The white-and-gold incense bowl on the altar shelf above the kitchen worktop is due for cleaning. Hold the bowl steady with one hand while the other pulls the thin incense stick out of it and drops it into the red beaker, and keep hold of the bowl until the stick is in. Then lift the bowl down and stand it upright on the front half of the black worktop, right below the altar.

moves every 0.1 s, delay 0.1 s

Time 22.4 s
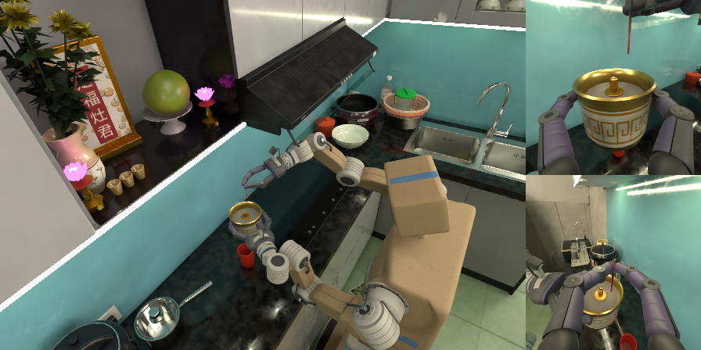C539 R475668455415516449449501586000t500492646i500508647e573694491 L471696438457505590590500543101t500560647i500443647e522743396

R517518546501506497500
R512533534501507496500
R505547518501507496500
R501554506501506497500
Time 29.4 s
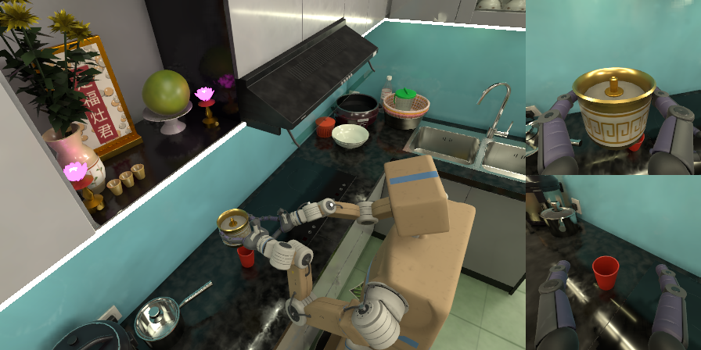C539 R481756475407537493492499600126t500426646i500574647e596755491 L459706439429517569570501572101t500560647i500443647e515749384

R524493508 L488537492501482507500e543539486
R513496504 L491545488503486509500e545545467
L494550484504491510500e536541449
L498554479504497509500e526533435
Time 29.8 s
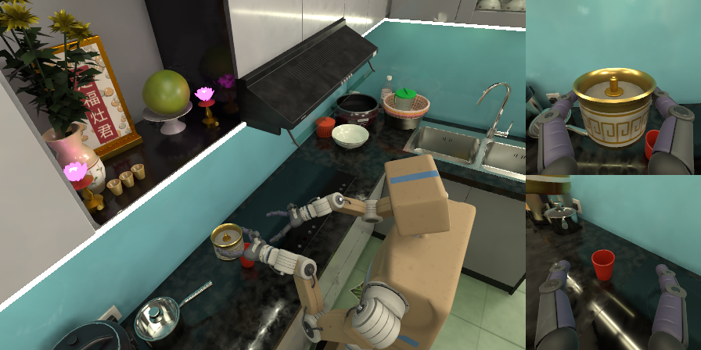C539 R490754478407537493492500600126t500426646i500574647e603757495 L453723434414508551551506586101t500560647i500443647e527763375

L501552477504501507500e519521432
L504551473503504504500e514512432
L506550471502505502500e511504434
L508548468502506500500
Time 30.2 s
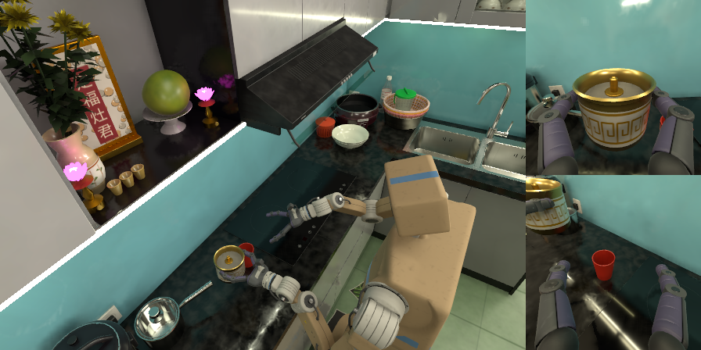C539 R489754478408537492492500600126t500426646i500574647e603757495 L453745425415500552552506585101t500560647i500443647e537773349

L509545466501507498500
L510541465500507497500
L511539465500506496500
L509540471500505496500
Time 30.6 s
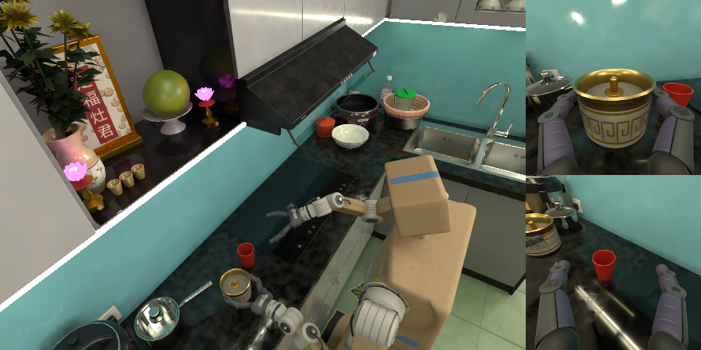C539 R489754477408537492491500600126t500426646i500574647e603757495 L457764411420502560560503580101t500560647i500443647e542771324

L507536481500503497500
L503527491
L502516498
L501506500500500500500
